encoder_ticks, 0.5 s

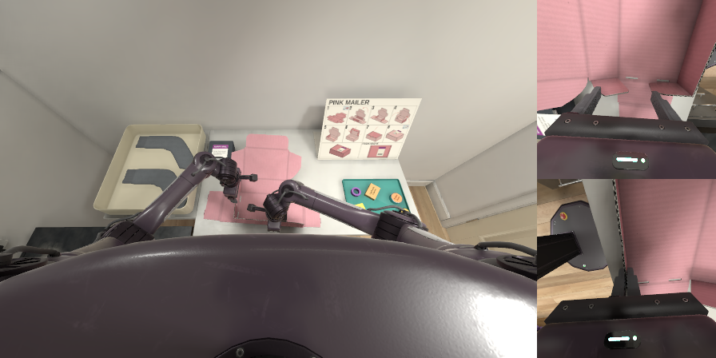R joints 25 18 -71 78 -59 -55 38, 319 -24 54, 0 0 -100, 100 -9 0, 3. L joints 19 21 -37 75 -59 -60 -6, 450 138 91, 9 -1 -100, -99 10 -9, 90. Torso joints 946. Base. Head 0 63. Camera 114 0 857, 45 0 -89, 0 -100 0
2338,2250,1245,2935,1376,1426,2476,3,2260,2291,1631,2906,1374,1365,1982,90,946,0,0,2048,2047,2765

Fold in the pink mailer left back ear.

2337,2248,1240,2922,1393,1429,2471,0,2237,2275,1668,2907,1297,1338,2035,79,944,0,0,2048,2049,2764
